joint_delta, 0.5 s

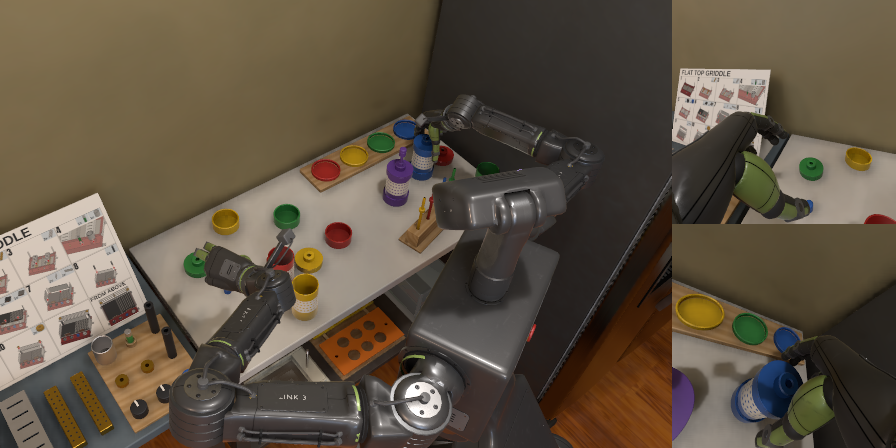R joints 116 109 -118 101 57 -58 46, 346 -637 946, 3 2 -100, 72 -70 1, 93, tips 15 -8 124, 24 100 126, 7 100 125, -10 41 60, -22 39 54. L joints 99 35 -110 120 21 -63 136, 531 19 1042, 38 -52 -77, -92 -26 -28, 81, tips 15 1 124, 24 -94 125, 6 -94 125, -10 -40 66, -22 -39 59. Torso joints 443. Base. Camera -28 694 2148, 28 -60 -75, -88 -48 5

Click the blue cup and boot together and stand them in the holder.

R551569464426702630366495t500503501i500499500m499499500r500500506l500500504 L500500500499500501500501t500501500i500500500m500500499r500499499l500500500 B500500500
